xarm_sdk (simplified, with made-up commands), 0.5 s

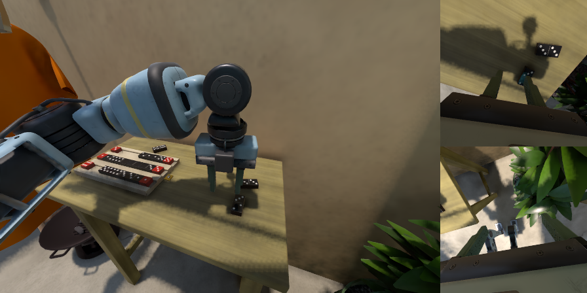R 484 -209 174, 0 0 -100, 0 -100 0, 110. L 542 116 53, 0 1 -100, 26 -97 -1, 44. Base. Camera 313 34 296, 80 33 -50, 38 -92 0
right.set_servo_cartesian([483.6, -209.1, 174.5, 180.0, 0.0, 0.0])
right.set_gripper_position(850)
left.set_servo_cartesian([542.2, 116.3, 52.5, -179.7, -0.2, 15.1])
left.set_gripper_position(343)
base.move(0.0, 0.0, 0.0)

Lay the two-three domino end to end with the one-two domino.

right.set_servo_cartesian([483.8, -209.1, 174.3, 180.0, 0.0, 0.0])
left.set_servo_cartesian([541.2, 83.6, 44.9, -180.2, -0.1, 5.2])
